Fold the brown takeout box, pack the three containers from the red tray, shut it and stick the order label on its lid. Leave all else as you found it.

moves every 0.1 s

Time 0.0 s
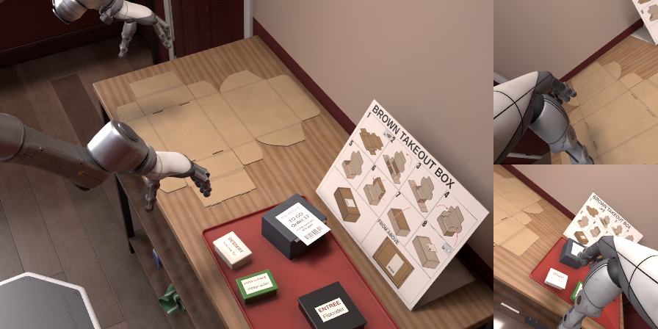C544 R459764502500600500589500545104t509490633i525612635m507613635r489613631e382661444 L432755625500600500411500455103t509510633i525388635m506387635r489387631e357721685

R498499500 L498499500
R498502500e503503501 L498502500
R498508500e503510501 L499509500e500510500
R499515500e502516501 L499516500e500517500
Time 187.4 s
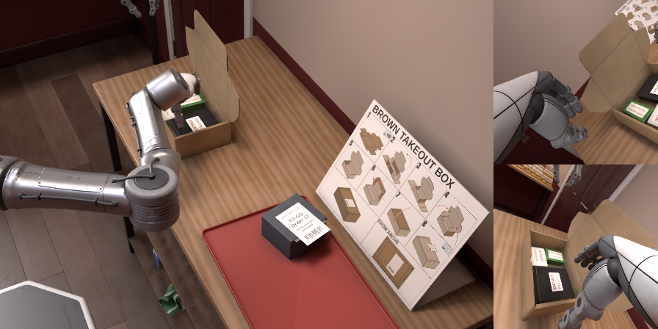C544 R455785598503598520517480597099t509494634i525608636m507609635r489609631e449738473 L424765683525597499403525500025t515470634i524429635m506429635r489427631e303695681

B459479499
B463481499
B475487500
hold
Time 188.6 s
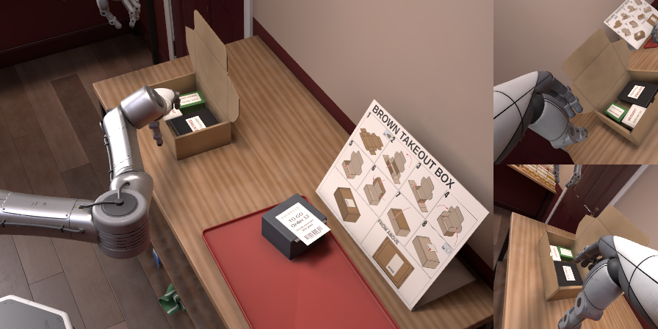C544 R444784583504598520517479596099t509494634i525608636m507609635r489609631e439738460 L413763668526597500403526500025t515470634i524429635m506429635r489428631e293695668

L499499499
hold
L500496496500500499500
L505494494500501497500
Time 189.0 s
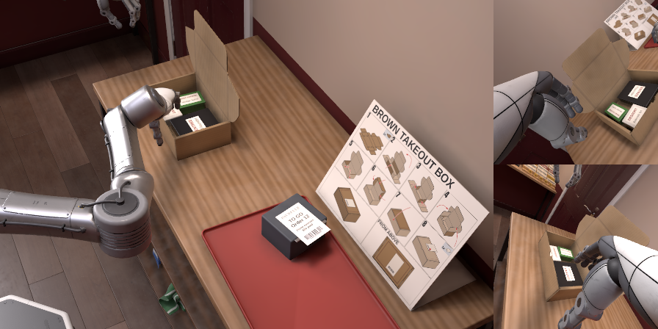C544 R444783584504598520517479596099t509494634i525608636m507609635r489609631e439738460 L413763668526596499404526500025t515470634i524429635m506429635r489428631e293695668

L511489491499502494500
R500500499 L515482488498502491500
L519475486497502488500e503511505
L521469487497502485500e503514506
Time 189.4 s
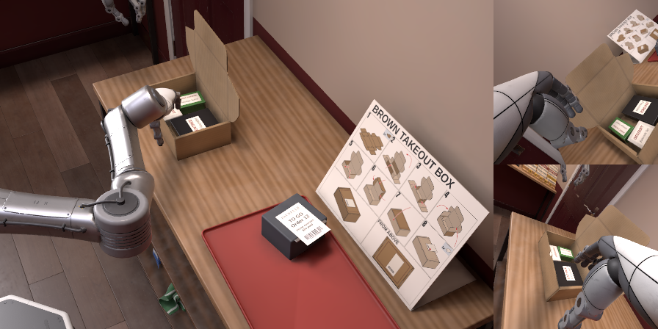C544 R444784584504598520517479596099t509494634i525608636m507609635r489609631e439738460 L419756664537593496407537502025t515470634i525429635m506429635r489428631e293698669

L521464491498500483500e502518507
L518463498498497483500e499522508
L514464506498494484500e498521507
L508469514499491487500e496522507
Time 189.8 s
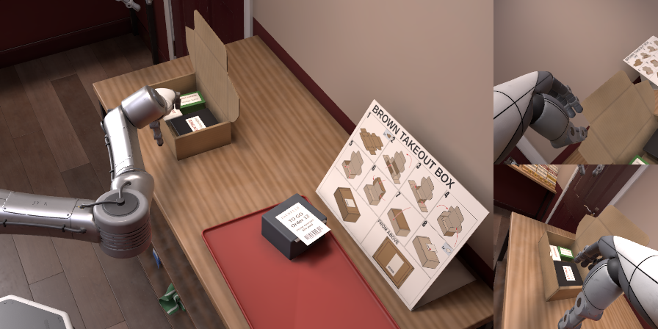C544 R444784583504598520517479596099t509494634i525608636m507609635r489609631e439738460 L427744663554584494416554499025t515470634i525429635m506429635r489428631e292705671

L502476519499489491500e494524507
L494487522500488497500e492525507
L487497522500489502500e491523506
L482506519501491506500e491519504
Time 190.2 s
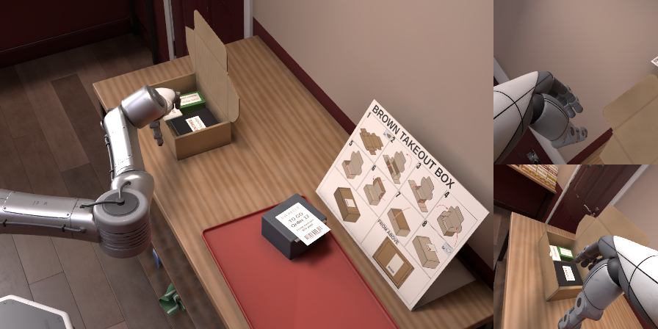C544 R444784584504598520517479596099t509494634i525608636m507609635r489609631e439738460 L427736673561579503422561485025t515470634i525429635m506429635r489428631e288713674

L478514513501494510500e490518503
L475519505501498513500e490515502
L473521498501501514500e490511501
L474520493501504514500e491510501
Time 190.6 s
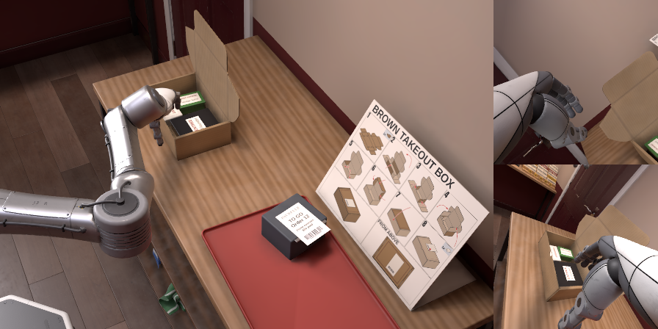C544 R444784584504598520517479596099t509494634i525608636m507609635r489609631e439738460 L418742677550587506415550482025t515470634i525429635m506429635r489428631e282718674

L475518490501505513500e493509501
L478515488500506512500e495508501
L482511489500506509500e497504500
L488507491500504506500e500503500
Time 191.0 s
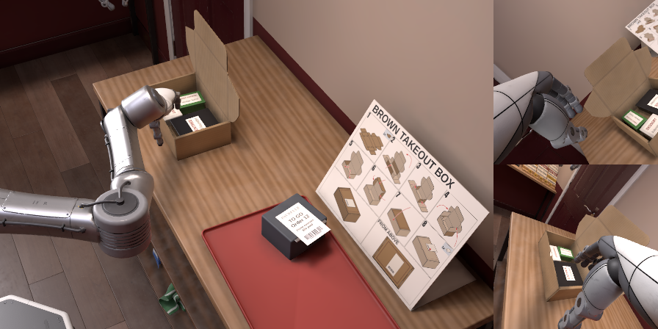C544 R444784584504598520517479596099t509494634i525608636m507609635r489609631e439738460 L408750673535594503407535489025t515470634i525429635m506429635r489428631e278721674

L494503494500502503500e502503501
L498500496500501502500
L499499498
hold
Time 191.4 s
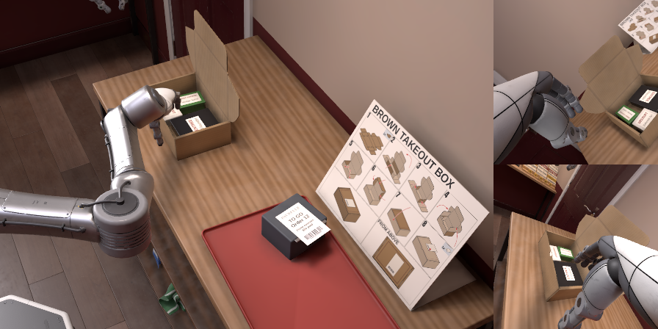C544 R444784584504598520517479596099t509494634i525608636m507609635r489609631e439738460 L406752672530595502405531492025t515470634i525429635m506429635r489428631e278721674

hold
hold
hold
L500499499
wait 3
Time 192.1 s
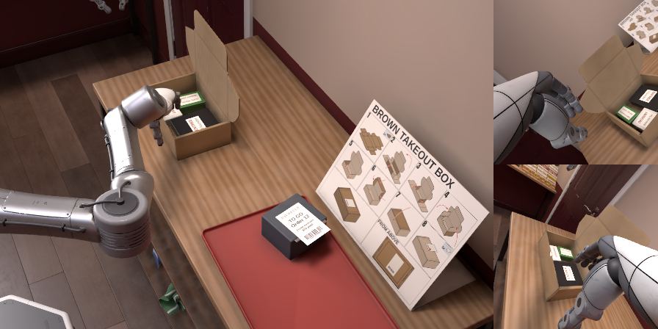C544 R444784584504598520517479596099t509494634i525608636m507609635r489609631e439738460 L406752672530595502405530492025t515470634i525429635m506429635r489428631e278721674

R520493490504506499500t500502500i500498500m500497500r500497500 L523494491501496499500
R542486482508513497500t501506500i500494500m500493500r500494500 L547490483501492498500
R555484477511516496500t501509500i500491500m500490500r500491500 L562488478501489498500
R555484477511517496500t501506500i500491500m500494500r500495500 L562488477501489497500
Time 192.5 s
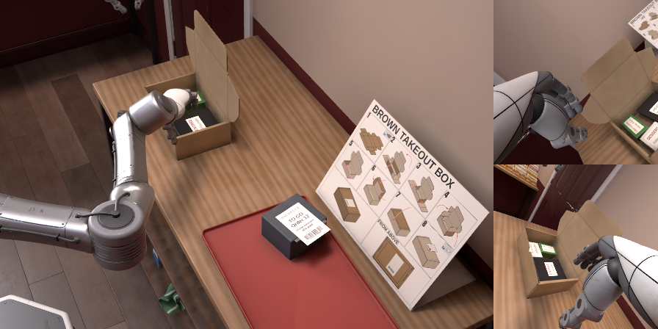C544 R458779579510596528529470591086t510500634i525602636m507602635r489603631e438741453 L421749668531595506407532483025t515470634i524429635m506429635r489428631e296729677

R553483477511517496500t501504500i500496500m500495500r500495500 L560488478501489497500
R548483479510515496500i500501500m500499500r500496500 L558487479501489497500
R530489486506510497500t500509500i500498500m500497500 L558487479501489497500e574506481
R512495494t500502500i500498500 L559490479502489497500
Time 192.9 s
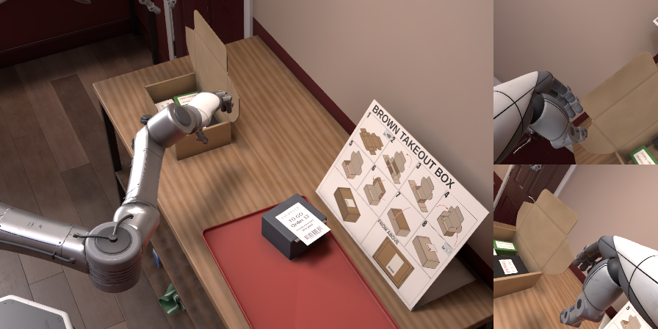C544 R477773571521591536545458579077t511505634i525598636m507598635r489597631e435747446 L445745660533594511411535470025t515470634i524429635m506429635r489428631e324734673

Rt500506500i500496500m500497500 L556502484502491497500
Rt500497500i500500499m500500501 L549515490501493497500
Ri500501500m500501500 L534525497501495498500
Rm500501500 L519526502
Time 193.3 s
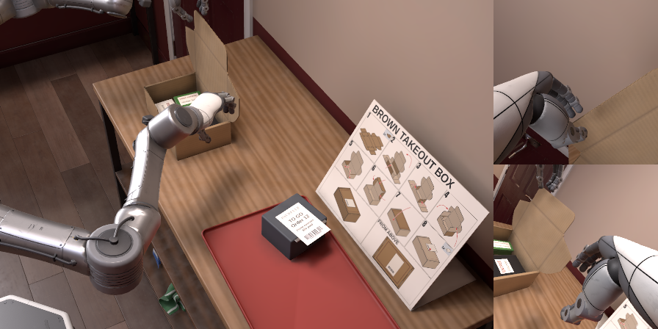C544 R478773571521591536545458579073t512507634i525596635m507596636r489597631e435747446 L464748655534593515415537462025t515470634i524429635m506429635r489428631e345738663

L507517503
hold
hold
hold
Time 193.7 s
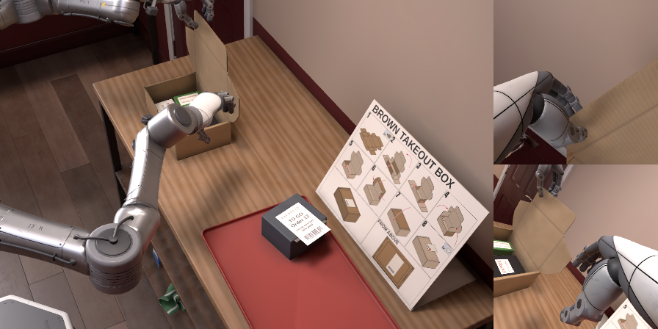C544 R477773571521591536545458579076t511505634i525597636m507597635r489597631e435747446 L468754656534593516416538461025t515470634i524429635m506429635r489428631e346741663

L499500499
hold
R498499501 L498500500
R498499501 L498500500
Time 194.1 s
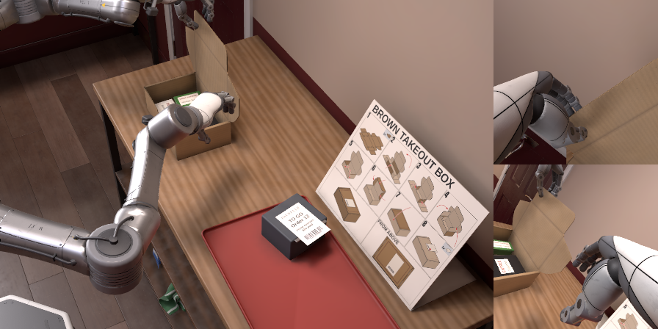C544 R478773571521591536545458579076t511505634i525597636m507597635r489597631e435747446 L468754656534593516416538461025t515470634i524429635m506429635r489428631e346741663

hold
R499499500
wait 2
Lt501496500i500503500m500504500r500504500
Lt501494500i500504500m500505500r500505500
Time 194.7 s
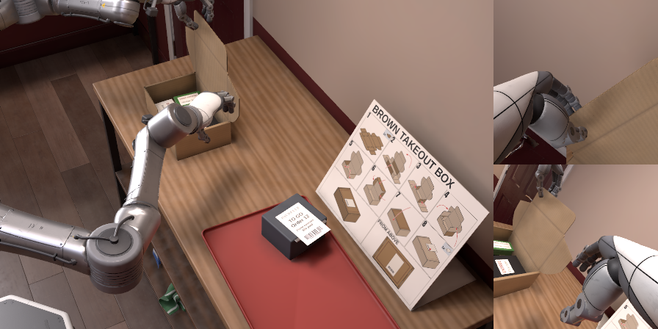C544 R477773571521591536545458579076t511505634i525597636m507597635r489597631e436748447 L467754656534593516416538461023t515469634i524430635m506429636r489428631e346741663

Li500504500m500505500r500505500
Lt501495500i500504500m500506500r500505500
Lt501495500i500504500m500505500r500505500
Li500504500m500506500r500505500
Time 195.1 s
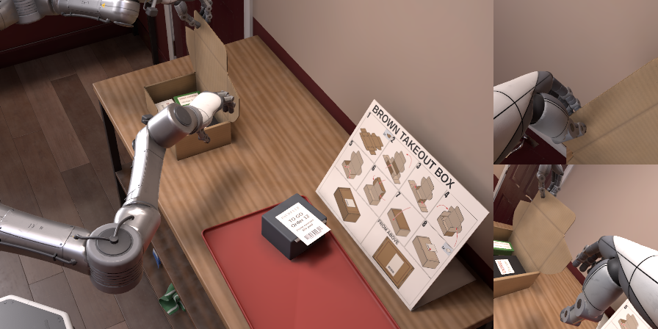C544 R477773571521591536545458579076t511505634i525597636m507597635r489597631e436748447 L467754656534593516416538461010t516462634i525435635m506437636r489435631e346741663

Lt501496500i500505500m500506500r500505500
Lt501495500i500505500m500506500r500505500
Lt501495500i500505500m500505500r500505500
Lt500500499i500505500m500501499r500501500
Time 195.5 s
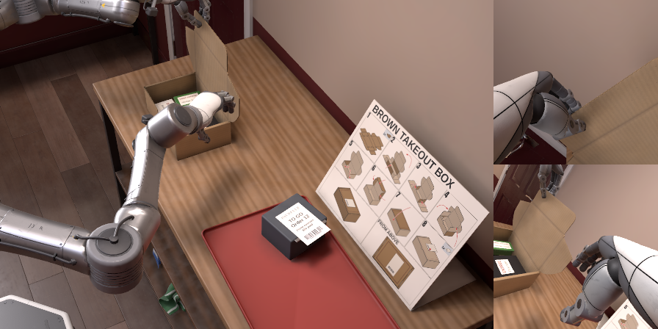C544 R477773571521591536545458579076t511505634i525597636m507597635r489597631e436748447 L467754656534593516416538461001t517459635i525441635m506442637r489440632e346741663

Lt501497499i500501500m500503499r500502499
L499500500t501490497i500502499m500504498r500503499
Lt502485496i499504498m500505498r500502499
Lt502483494i499506497m500505497r500503499
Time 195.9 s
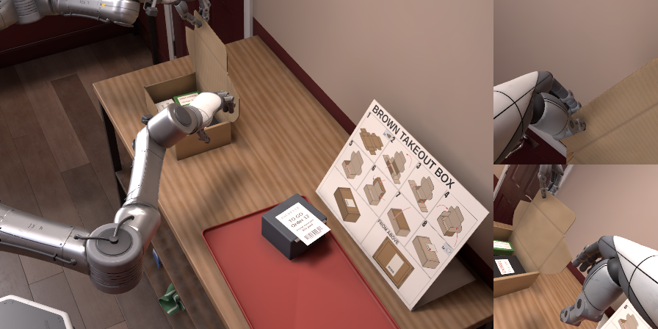C544 R477773571521591536545458579076t511505634i525597636m507597635r489597631e436748447 L467754656534593516416538461000t517459635i525442635m507443636r489441632e346741663

L496500499502500496500t502484494m499506497
L492502497505500489500t502484494
L489505495508500483500t501485495
L489508495509500481500t501485495r500504498e480534506
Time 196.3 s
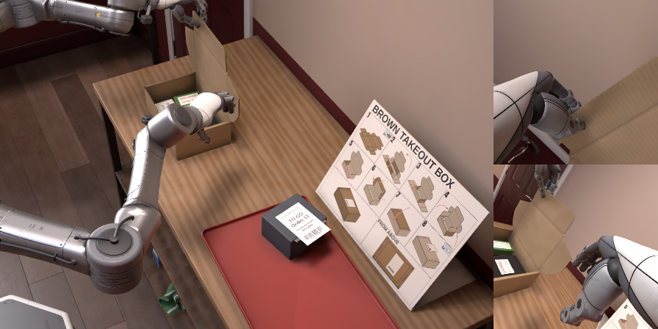C544 R477773571521591537545458579076t511505634i525597636m507597635r489597631e436748447 L466755656546586522422551464000t517457634i525442635m506442636r489440632e341747665

L490512496509500480500t501486495e483539502
L492517497508500480500t501486495i498507497e485545498
L494523497508500481500t501486496i498508497e488551493
L495528498509500481500t501486495r500504498e489553489
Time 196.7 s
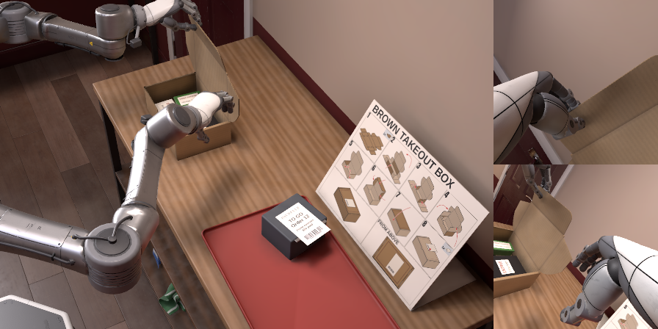C544 R477773571521591537545458579076t511505634i525597636m507597635r489597631e436747447 L462757654567567531439574472000t518454633i525439635m506440637r488438632e334763666

L496532498509500481500t501488496e488556485
L495534498508500481500t501489496m500509496e488556482
L495532498508500481500t501489496r500503499e490551479
L496530499509500480500t501488495i499508497r500501500e493543479
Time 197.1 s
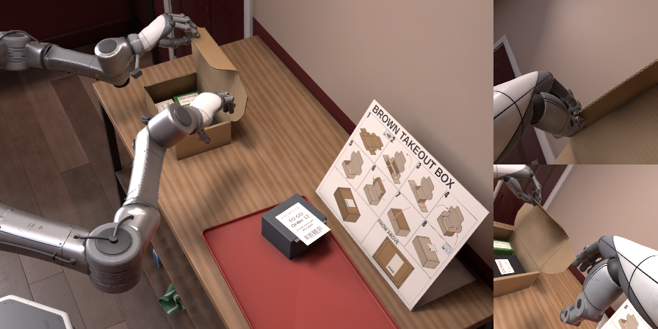C544 R478774572521591536545458579076t511505634i525597636m507597635r489597631e436747447 L461767654582542538461591482000t518455634i525440635m506440637r488440631e328783660

L499530500509500481500t501487495e500531480
L503531502509500481500t501486495e508520483
L505525502507500485500t501492498i499504499m500504499
L503515501503501493500t500499500i500501500m500501500
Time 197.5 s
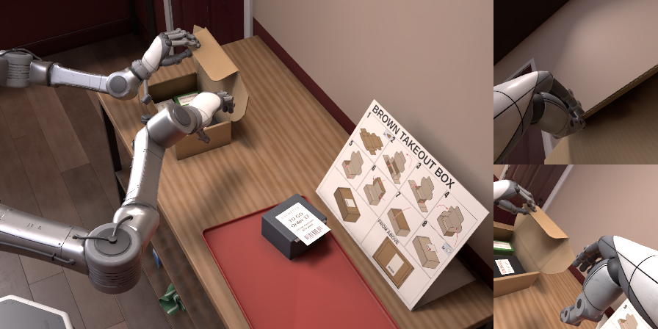C544 R477773571521591536545458579076t511505634i525597636m507597635r489597631e436747447 L462775654589514543487599494002t517457634i525439636m507438638r488440632e330792653

L501507500t500499499i500501499m500502499r500500499
Lt500499499i500501499m500502499r500499499
Lt500499499i499501499m500502499
Lt500500499m500502499r500499500
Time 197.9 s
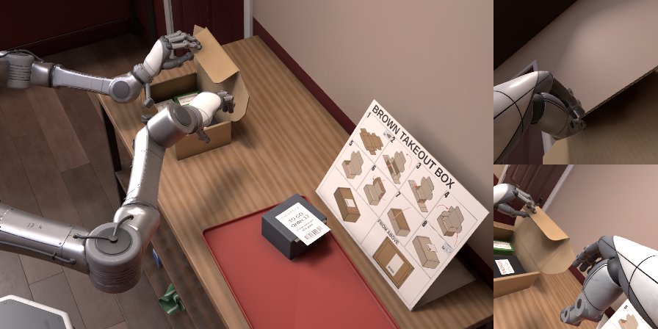C544 R477773572521591536545458579076t511505634i525597636m507597635r489597631e436747447 L462777654590513542488599495006t517458634i525436636m507436638r488438631e330792653

Lt499504499i499498499m500498498r500496500
Lt499506500i500496499m499497497r500495500
Lm499498497
Li500498500m500501498r500499500
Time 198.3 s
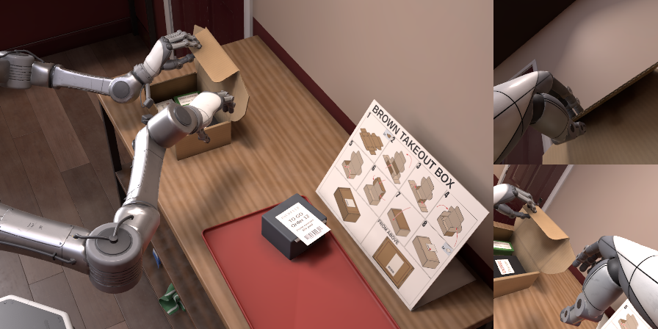C544 R477773571521591536545458579076t511505634i525597636m507597635r489597631e436747447 L462777654590513542488599494015t516463634i525432635m506431636r488433631e330792653

L496495499498500503500t499505500i500495500m500499498r500496500
L489487496496500509500t499507500i500492499m500496498r501493500
L483481494494500513500i500492500m500496499r501492500
L479480493493500514500i500498500
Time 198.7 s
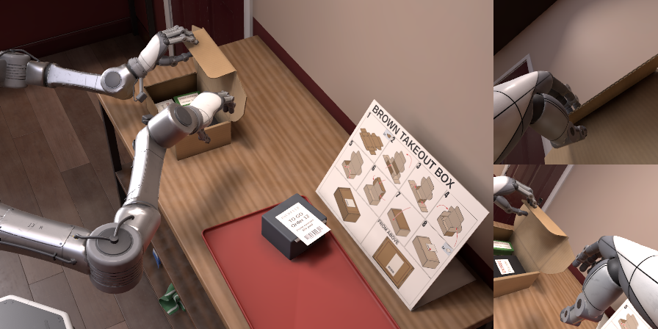C544 R478773571521591536545458579076t511505634i525597636m507597635r489597631e436747447 L460775653588522541480597491026t515469634i525426635m506428634r489428631e325793655

L478481494493500514500i500503501r500499500
L478484496493500515500i500505500r500502500
L477485496493500515500m500501500
L476486496493499515500i500502500m500502501e491470520
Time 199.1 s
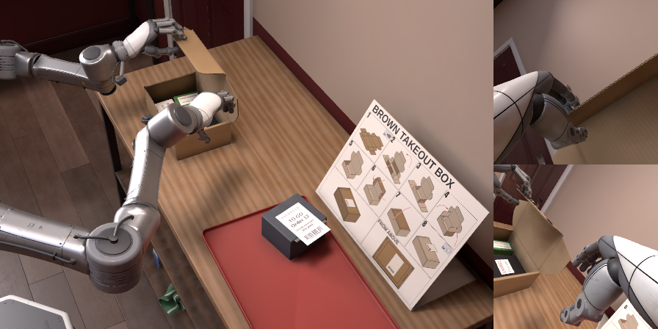C544 R477773572521591536545458579076t511505634i525597636m507597635r489597631e436747447 L450768651580547537458588480027t515471634i525427635m506427634r489427631e319787661

L473483506494501515500t499505500i500495500m500496501r500496500e483460525
L468476522495506514500t499508500i500492500m500492501r500492500e466447531
L464471536495510514500t498511500i500489500m500489500r500489500e451435532
L462469541495511514500t498511500i500489500m500489500r500489500e447427526
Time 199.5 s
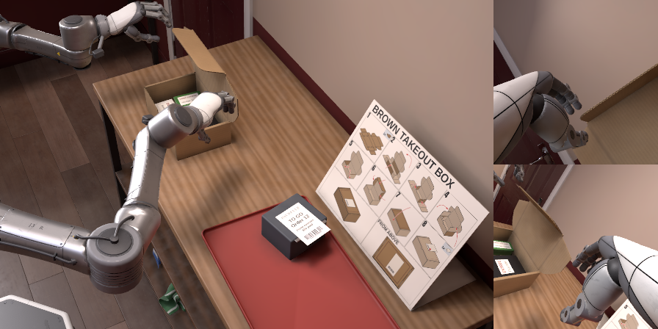C544 R478773571521591537545458579076t511505634i525597636m507597635r489597631e436747447 L439762656572563529441578478039t514477634i525422635m506421635r489421631e306767673

L476479543495510512500t498511500i500489500m500489500r500489500e459435516
L500496544496509510500t498511500i500489500m500489500r500489500e486458507
R511500508502503499500 L523512545497507507500t498510500i500491500m500491500r500490500
R529500524505509497500 L535521542499506505500
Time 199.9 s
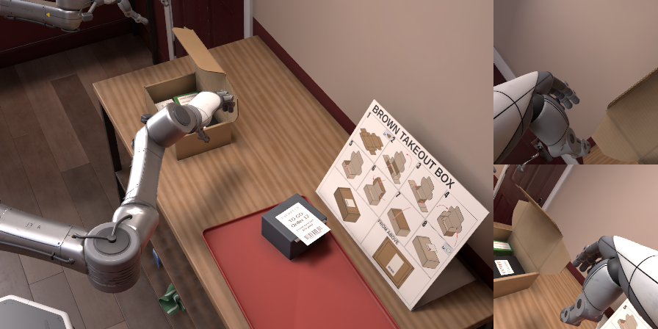C544 R478773572522590537546457578076t511505634i525597636m507597635r489597631e436748448 L435758675564576515426565483070t512492634i525406635m506406635r489405631e297748677

R541500537507514495500e506529549 L539526540499505504500
R544499542508515494500e503531556 L539527538499505504500
R540500544508515493500e499532562 L540527532499504503500
R534506545507513493500e494533566 L541529521500504503500
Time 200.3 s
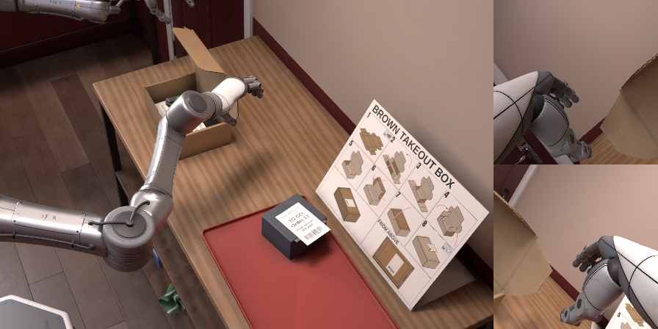C544 R497773589535585540557447563076t511505634i525597636m507597635r489597631e438759469 L451769691560580508421560488075t511495634i525404635m506404635r489402631e313745675

R523511542506510495500e491528561 L537528506
R509515534503505497500 L528522491501501501500
R499512522 L516515485
R496504509 L506506489
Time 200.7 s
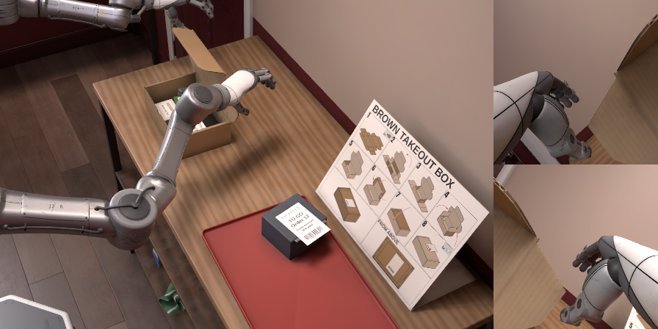C544 R503779604542582540559442556076t511505634i525597636m507597635r489597631e435767487 L463779692558581507420559490075t511495634i525404635m506404635r489402631e325748672

L501501494
hold
hold
hold
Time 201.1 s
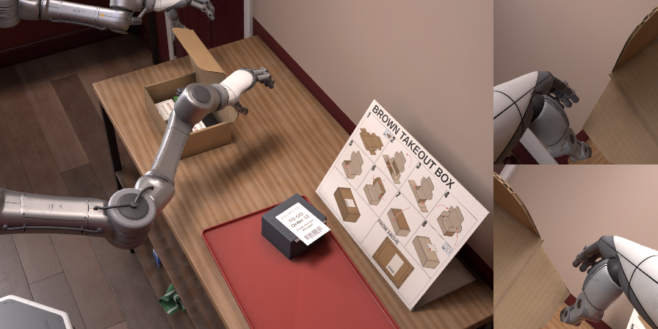C544 R503779604543581540559441555076t511505634i525597636m507597635r489597631e434768488 L463779691559581507420559490075t511495634i525404635m506404635r489402631e326750671

hold
R499498498 L500498497
R499498497 L500498496
hold
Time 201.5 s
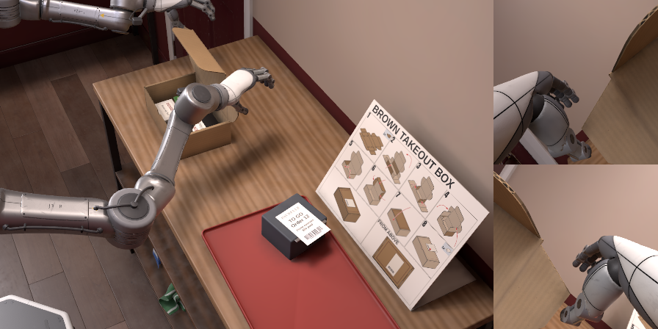C544 R503779604543581540559441555076t511505634i525597636m507597635r489597631e435768488 L463779690558581507420559490075t511495634i525404635m506404635r489402631e326750671

hold
hold
R495499502 L499499495
R491499505 L499498492
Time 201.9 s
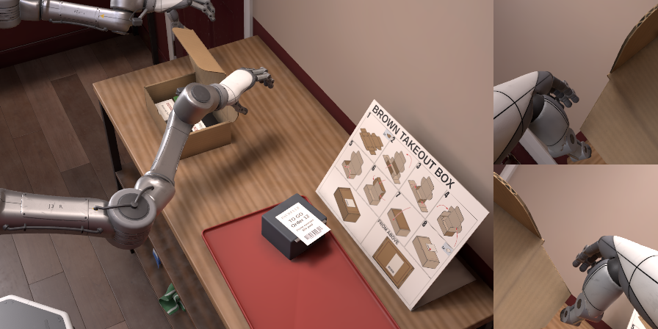C544 R502779605543581540559441555076t511505634i525597636m507597635r489597631e434768488 L463779689558581507420559490075t511495634i525404635m506404635r489402631e326750671

R488500502 L500498490
R486500497 L499498490
R483500495 L495500490
R480499496 L490500489
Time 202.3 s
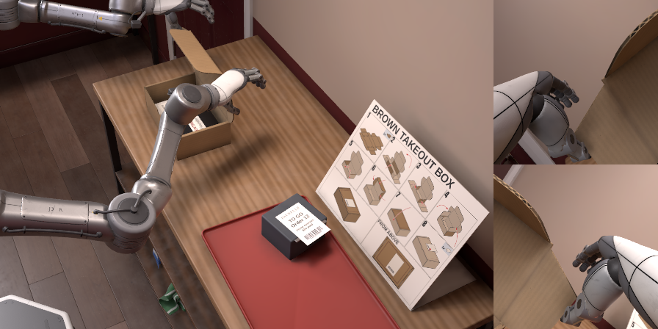C544 R496779605543581540559441555076t511504634i525597636m507597635r489597631e434770487 L462779686558581508420559490076t511496634i525404635m506404635r489402631e325752672

R479499498502498502500 L487499487t500498500
R478499501503497504500 L486499484
R480499504504496505500t501504500e499502499 L487499482497501500500
R481498508505496506500e499501503 L488499480495503500500t501496500
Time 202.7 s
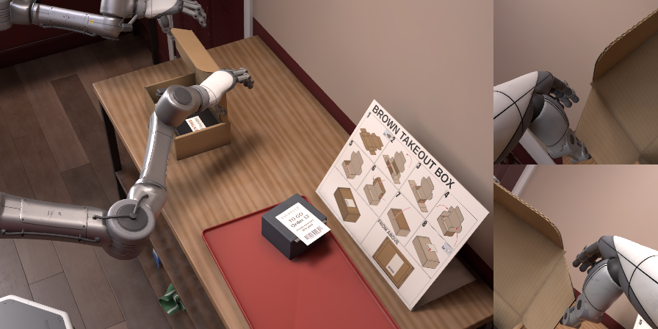C544 R488779606537581545559442556078t511503633i525597636m507597635r489597631e434772484 L457779681558581505419558490076t511497634i525404635m506404635r489402631e319754673

R484498511506495507500t501505500 L492499480493504500500
R485498513506495508500 L495499479492504500500
R489499514506494508500t501504501 L498498479491505500500
R491500515506494508500t501504501 L501498479491506500500
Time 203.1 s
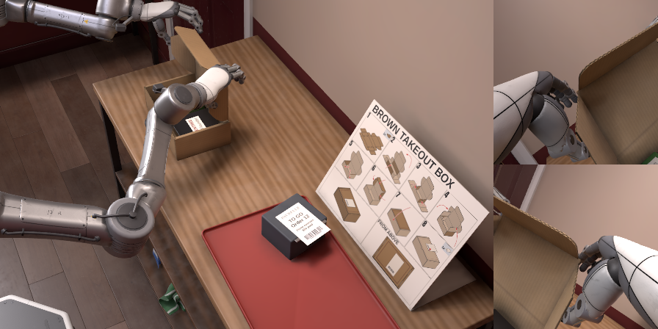C544 R482779612524581554561444557076t511505634i525597636m507597635r489597631e433772486 L455779673558581492419557490074t511495634i525404635m506404635r489402631e317751674

R493501516507493508500 L505499480491506500500
R493501515507494508500i500501500m500498500r500498500 L508500481490506501500
R489505505504496505500t500503500i500499500m500499500r500496500 L510501482489507501500
R483509495t500508500i500496500m500498500r500496500 L508501483490506500500t501496500m500502500r500502500
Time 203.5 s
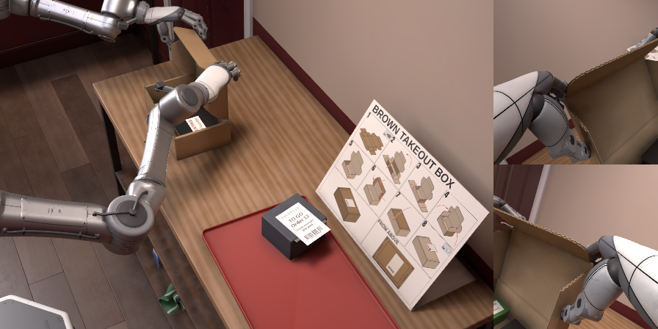C544 R478781616513579560561446557073t512508634i525598636m507596635r489594631e433773488 L458780666556579475417555490076t511496634i525403635m506404635r489402631e321744674

R479511489t500513500i500492500m500497500 L497504485494504500500t500495500i500503500m500501500r500503500
R477510487t500512500 L485508488t501489500i500505500m500502500r500505500
R477510487t500513499i500490500m500494500r500498500e494516488 L478510490t501484500i500508500m500504500
R478512488t500511498i500490499m500493499r500495500e494516488 L477509489t501488500r500504500
